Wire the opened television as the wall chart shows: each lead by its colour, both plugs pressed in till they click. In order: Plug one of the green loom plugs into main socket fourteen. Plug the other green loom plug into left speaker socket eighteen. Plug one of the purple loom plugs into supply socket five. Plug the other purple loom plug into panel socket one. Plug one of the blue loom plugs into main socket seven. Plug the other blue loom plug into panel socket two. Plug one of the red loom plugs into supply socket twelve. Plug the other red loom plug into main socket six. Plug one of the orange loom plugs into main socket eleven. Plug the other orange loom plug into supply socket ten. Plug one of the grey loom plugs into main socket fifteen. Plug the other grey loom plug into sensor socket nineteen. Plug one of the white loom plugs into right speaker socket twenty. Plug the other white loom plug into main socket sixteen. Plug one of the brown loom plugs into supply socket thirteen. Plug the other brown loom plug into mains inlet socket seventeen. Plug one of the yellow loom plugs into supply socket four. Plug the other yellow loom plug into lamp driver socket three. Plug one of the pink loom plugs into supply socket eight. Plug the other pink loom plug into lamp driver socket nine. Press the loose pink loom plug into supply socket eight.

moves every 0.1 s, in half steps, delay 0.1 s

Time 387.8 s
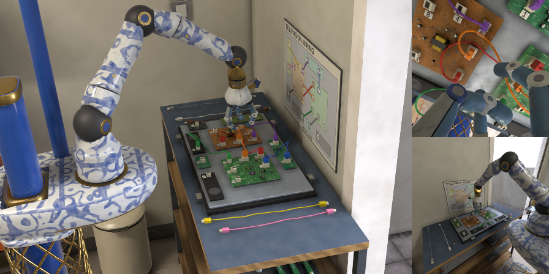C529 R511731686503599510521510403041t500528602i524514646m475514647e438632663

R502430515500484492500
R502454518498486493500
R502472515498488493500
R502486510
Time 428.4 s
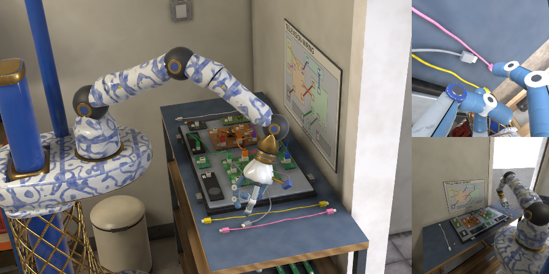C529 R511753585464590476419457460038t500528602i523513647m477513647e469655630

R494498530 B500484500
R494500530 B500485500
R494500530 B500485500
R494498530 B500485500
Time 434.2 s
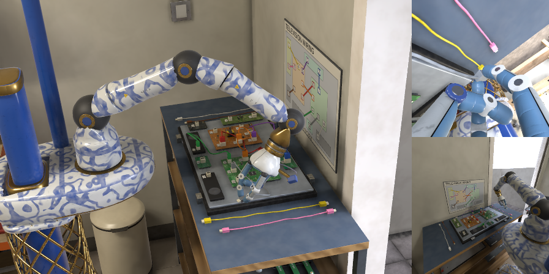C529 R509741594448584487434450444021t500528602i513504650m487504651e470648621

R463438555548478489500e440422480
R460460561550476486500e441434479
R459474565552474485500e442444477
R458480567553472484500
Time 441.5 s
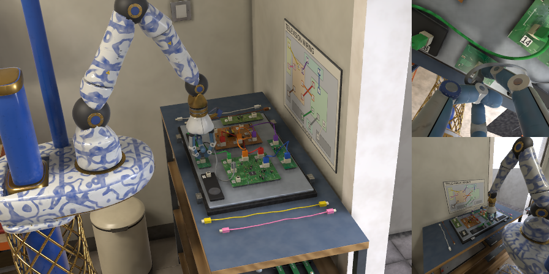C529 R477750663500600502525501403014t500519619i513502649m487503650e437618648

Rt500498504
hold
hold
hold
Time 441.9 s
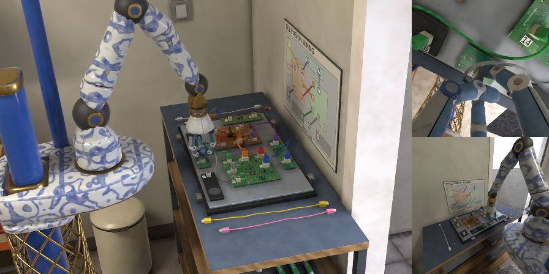C529 R477750663500600502525501403013t500517624i513502649m487503650e437618648

R500506497504496501500
R501508496509496505500
R503510497507500507500
R503512500503504506500
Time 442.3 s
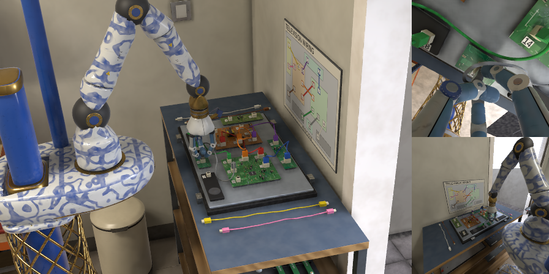C529 R478751663498600505527506404013t500517624i513502649m487503650e438619646

R500512500502504504500
R500512500
R500512500500494503500
R501512501500488503500
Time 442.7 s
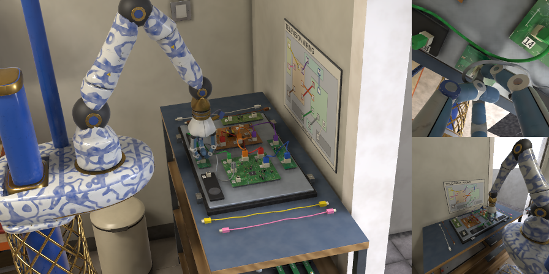C529 R478752662496600507525508404013t500517624i513502649m487504650e440620645

R500514500499490501500
R499514501500496500500
R494512500503506494500
R494514500501512490500t500500497
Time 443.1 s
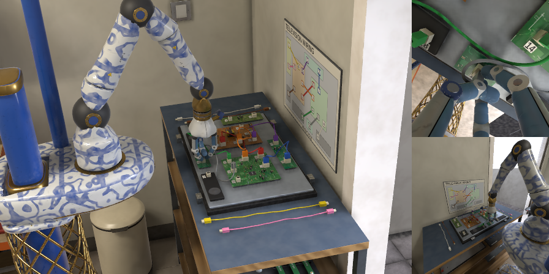C529 R478752662497600507529508405011t500517624i512503649m491507649e440620645

R496516502501508493500
R499518501500502500500
R500520503499494507500
R500520503499490510500
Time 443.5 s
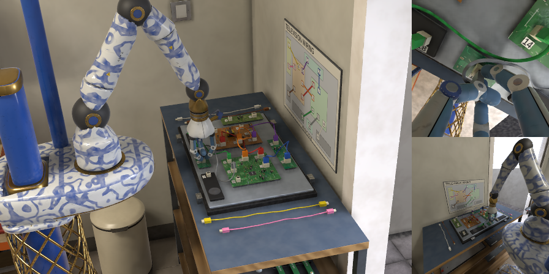C529 R478752662499600507526507404011t500518620i512502649m492506649e439619645

R500522503499496504500
R497522503501502499500
R497522503503502497500
Rt500499502
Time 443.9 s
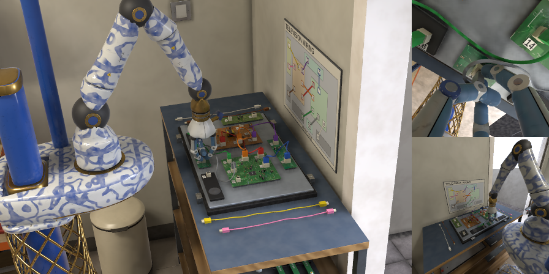C529 R478753662497600507528507404011t500518620i513502649m493506648e441620645

R499518504
R500514506t500499503
hold
R499514504
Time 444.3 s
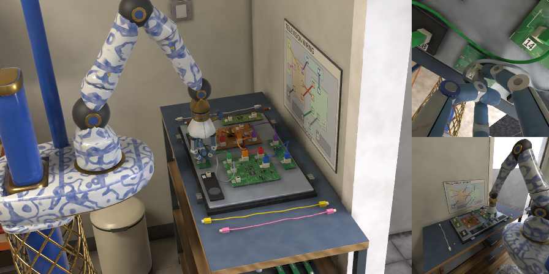C529 R478752662497600507528507404011t500518621i512503649m492506648e440620645

Rt500499500
Rt500499499
hold
R499512504
R499510504
R497508503
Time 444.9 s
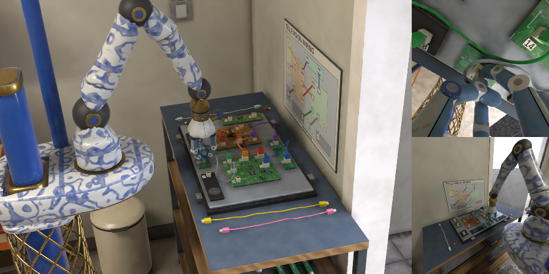C529 R478752662497600507528507404012t500518619i512503649m492507649e440620645

R499504501
hold
Rt500499502
hold
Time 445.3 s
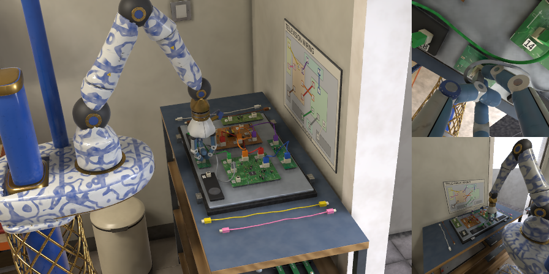C529 R478752662497600507528508404011t500518619i512503649m492507649e440620645

Rt500499502
Rt500507491
Rt500511484m507496497
Rt500510484
hold
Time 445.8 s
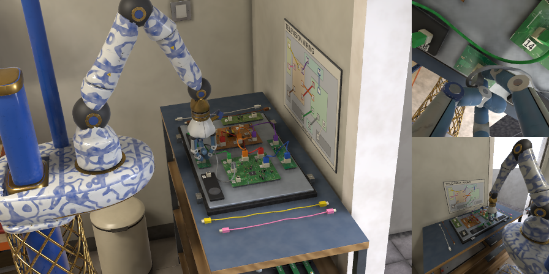C529 R478752662497600507528508404017t500527607i512503649m492507649e440620645

Rt500501494
Rt500499496
Rt500499496
hold
hold
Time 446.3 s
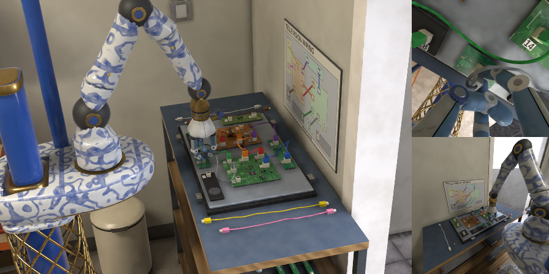C529 R478752662497600507528507404017t500528600i512503649m492507649e440620645

hold
R497500503
R497494503t500500501
R499482501i491500497m507495496
R499474501t500501502m508493496
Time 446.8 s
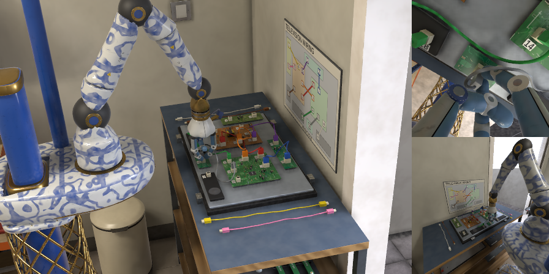C529 R478752663497600507528507404017t500528599i511503649m492508650e439619645

R499478499i493500498m506496498
R501486499t500501502m506497498
R500492500
Rt500500501
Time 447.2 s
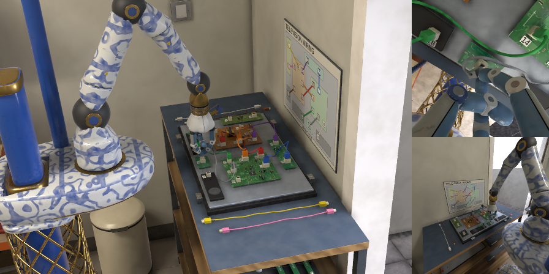C529 R478747662497600507528508404013t500528601i507502648m495505649e436617644

R500500500t500499499
Rt500499498
hold
hold
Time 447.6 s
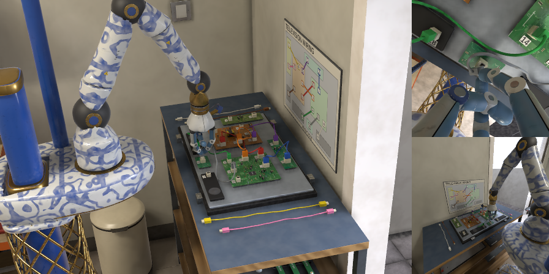C529 R478747663497600507528508404012t500528601i507502648m495505649e435617644

hold
Rt500500501i507506500m491503500
hold
Rt500501502i507506500m491503500
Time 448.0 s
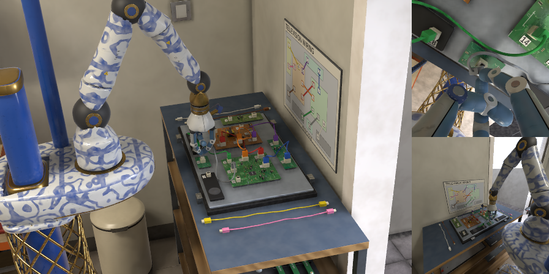C529 R478747663497600507528508404015t500528601i508504648m492506649e435617644

Ri508505499m492504499
Ri508505499m492505499
Rt500500499i508505499m492505499
Rt500499498i507504500m493504499
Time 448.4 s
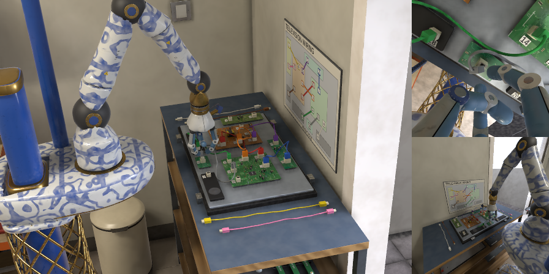C529 R478747663497600507528508404030t500529602i517510647m483510648e435617644

hold
hold
R500498500500504497500
R499498501500508494500t500500501
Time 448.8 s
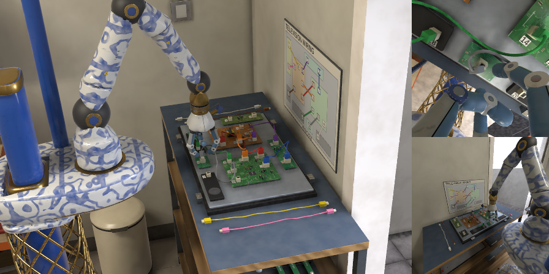C529 R478747663497600507528508404037t500528600i522513647m477513647e435617644

R497496503500514494500
R496494504501520490500t500501502
R495494506501526487500
R492494506501530484500
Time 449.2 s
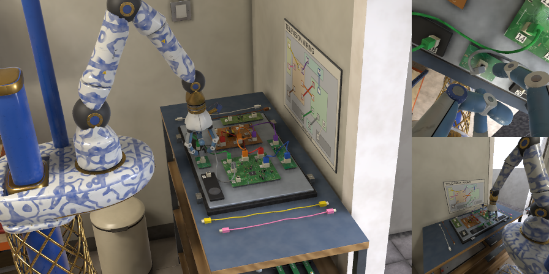C529 R477746663506600507513506401038t500528602i523513647m477513647e431615645

R495494506501530484500
R495494506501530484500
R495496506499532483500
R493498507499532483500
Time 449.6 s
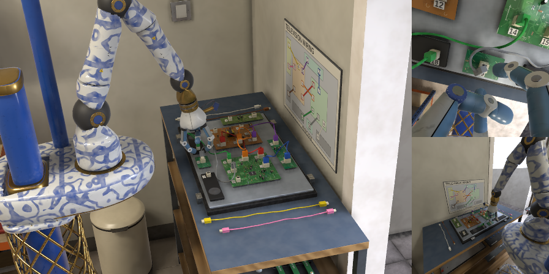C529 R476745664518598505493507400038t500529602i523513647m477513647e426614647

R493500507501530484500
R495500506501530484500
R495500506499526486500
R495500506500522489500
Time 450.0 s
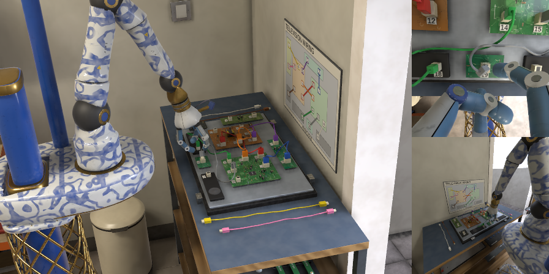C529 R475744666531595500469510405038t500529602i523513647m477513647e417614657

R499500504500516492500
R500500503500510494500
hold
R500500500499502499500
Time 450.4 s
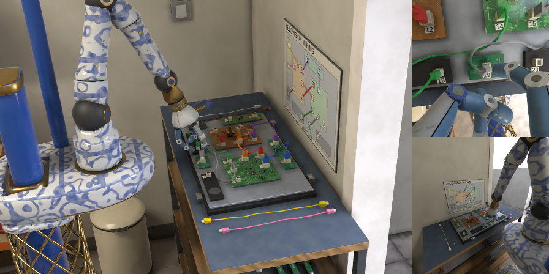C529 R475744666535594497462511408038t500529603i523513647m477513647e414614662

hold
hold
hold
hold
R499502499
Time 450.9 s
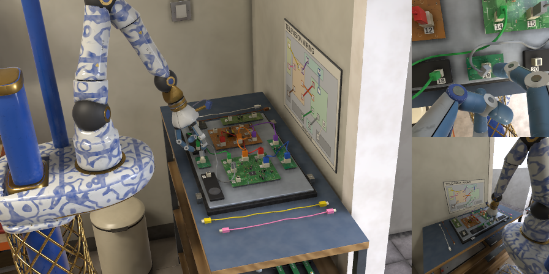C529 R475744666535594496462511408039t500529602i523513647m477513647e413615663

hold
hold
hold
R503506500499502501500
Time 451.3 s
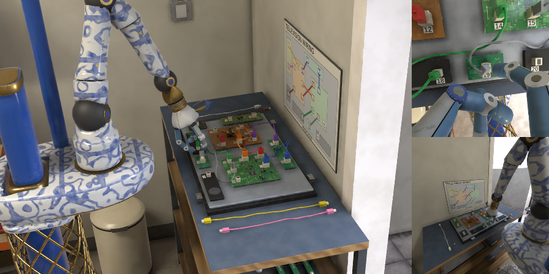C529 R475745666535594496462511408038t500529603i523513647m477513647e413615663

R504512501497504503500
R507516501497506503500
R510520501496508504500
R509518502496506504500
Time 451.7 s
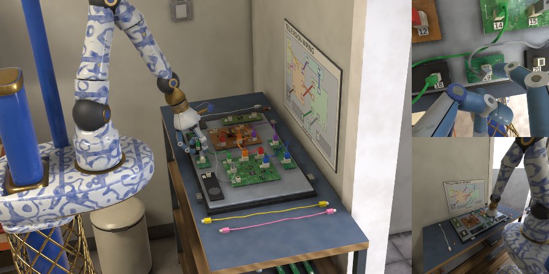C529 R476748666533594493458508410039t500529602i523513647m477513647e415617666

R506512503496504502500
R503506500
hold
hold
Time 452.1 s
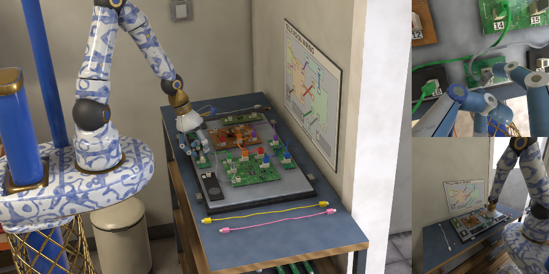C529 R477750667531594490455505411038t500529602i523513647m477513647e418619670

hold
hold
hold
hold
R500498500
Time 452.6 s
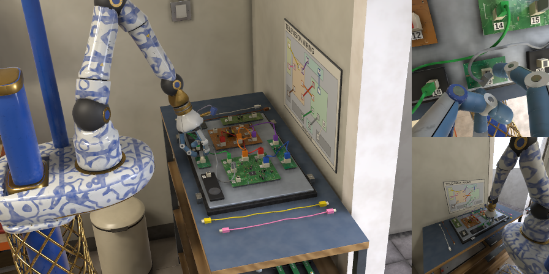C529 R477750667532594490455505411038t500529602i523513647m477513647e418619670

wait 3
Ri492495501m508495501
hold
Ri492495501m508495501
Ri490494499m510494499
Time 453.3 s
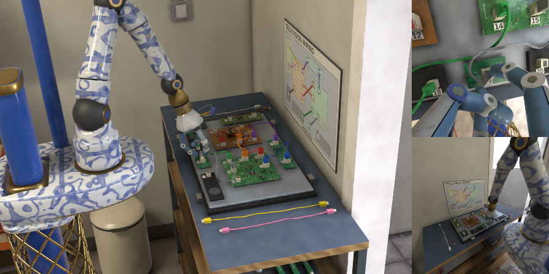C529 R477750667532594490455505411032t500529603i518511648m481511648e418619670

Ri491495499m509495499
Ri489494498m510495498
Ri487494496m513494496
Ri485495495m515495495
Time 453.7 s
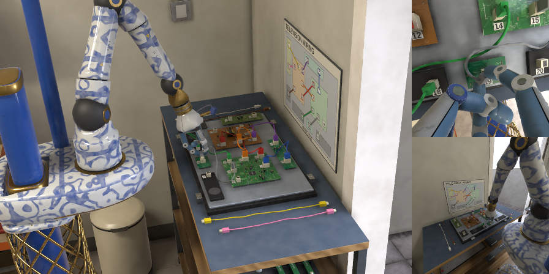C529 R477750667532594490455505411023t500529602i514506649m487506649e418619670

Ri486497494
Rm514498494
Ri486499494
hold
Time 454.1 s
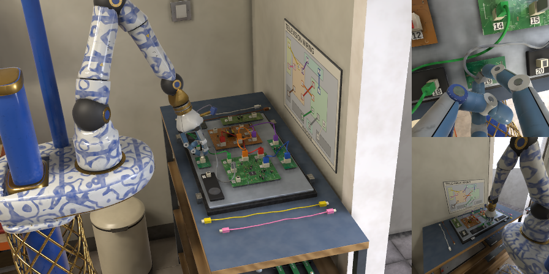C529 R477750667532594490455505411021t500529603i513504650m487504650e418619670

hold
R500496500
R500492500501498501500
R500488500504494504500
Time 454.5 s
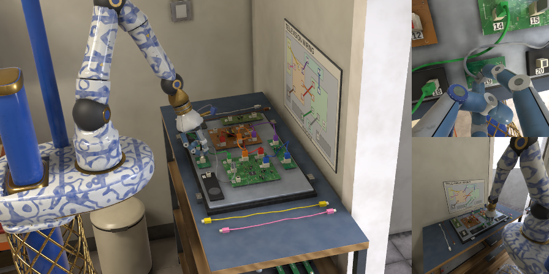C529 R477750667532594490455505411021t500529603i513504650m487504649e418619670

R500486497507490504500
R500486497512484505500
R500488497514478508500
R503490497516476509500
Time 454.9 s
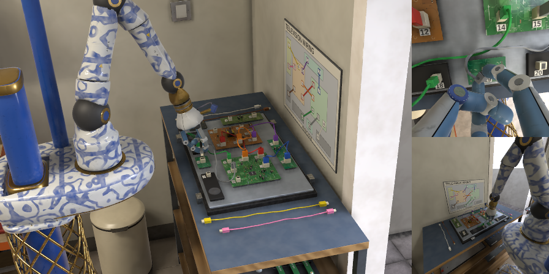C529 R477747667528596499464510407021t500529602i513504650m488504649e422614656

R501490499514478508500
R500492500512484505500
R500494500509490505500
hold
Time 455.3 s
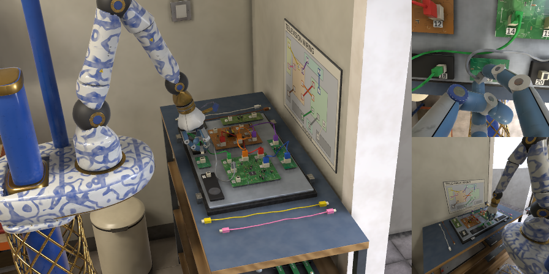C529 R477745667523597512477517404021t500529603i513504650m488504649e426613643

R500500500501498501500
hold
hold
R499500499503496503500
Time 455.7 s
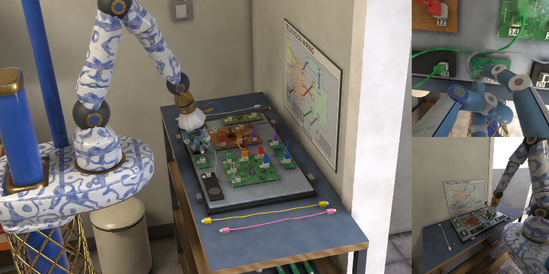C529 R477745667522597513478518404021t500529602i513504650m488504649e426613642

R497498494507492504500
R494498489514486508500
R489498485520480510500
R488496484527474512500
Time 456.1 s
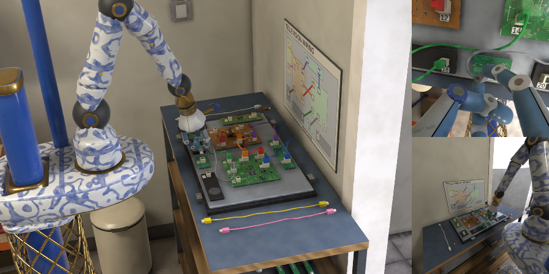C529 R476745666518596520484522404021t500529603i513504650m488504649e428613635

R486494482535468513500e526520404
R486494479537466513500e527528403
R486496479539468511500e530536402
R488496481536472508500e526538415
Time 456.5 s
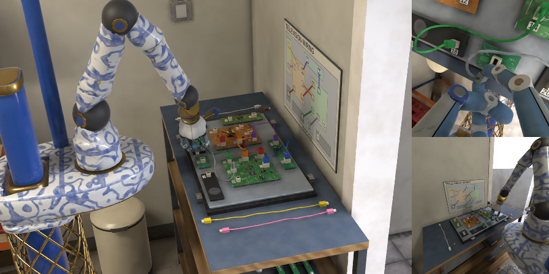C529 R473743662502590543502543410021t500529602i513504650m488504649e433617616

R491496486530478506500e520536434
R493498490520484505500e514528456
R494500495513490504500
hold
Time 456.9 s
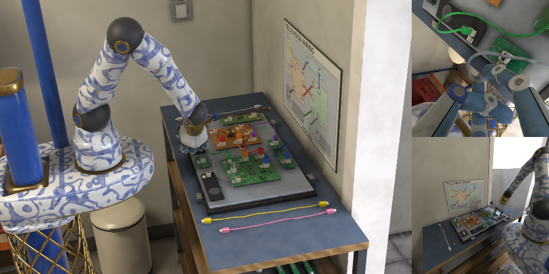C529 R470742660489579561514562423021t500529602i513504650m488504649e437624601

hold
R500500500
hold
R501500499
R507502501
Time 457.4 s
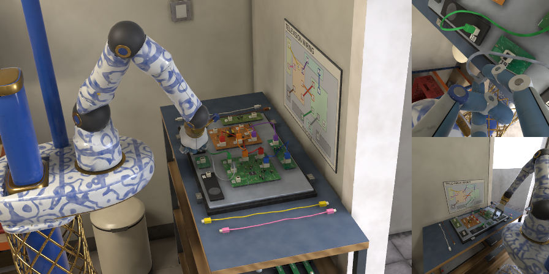C529 R470742659488577563515564425021t500529602i513504650m488504649e438625600

R519504503499498499500
R533508506
R539510508497498500500
R531514507496498499500
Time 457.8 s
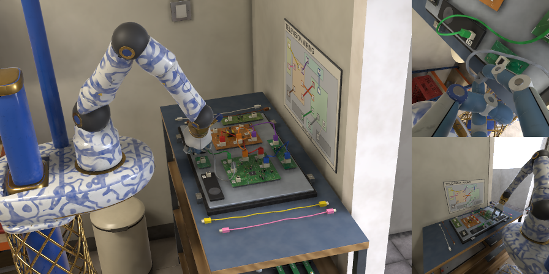C529 R474743660487577562516564424021t500529602i513504650m488504649e441627600

R519516506
R507512504
R499508501
hold
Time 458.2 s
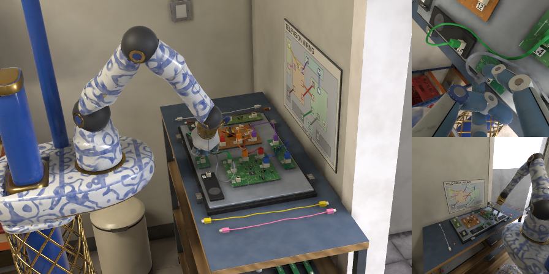C529 R479746662487578561517562424021t500529603i513504650m488504649e446630601

hold
R500500500
hold
hold
R499502501
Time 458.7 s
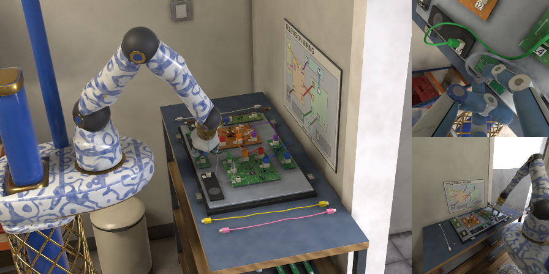C529 R479747662487578561517562423021t500529602i513504650m488504649e446630601

R497506503
R497508503
R497506500
R497504500
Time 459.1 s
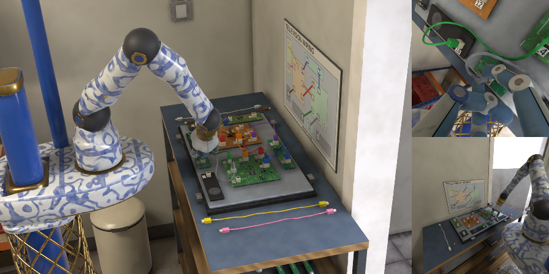C529 R478748662487578561517562424021t500529602i513504650m488504649e447631601

R497506500
R499506501
R499506501
R499506501
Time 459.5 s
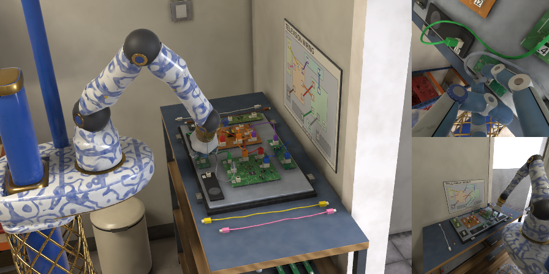C529 R478749662487578561517562423021t500529602i513503649m488502649e447632600

R500506500
hold
R499504501
hold
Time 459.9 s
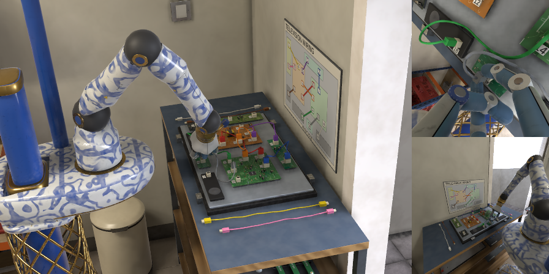C529 R478749662488578561517562423021t500529602i514502649m488501648e448632600

hold
R497504503494500500500
R499502504487500499500
R499502504479500497500
R499502504471498496500
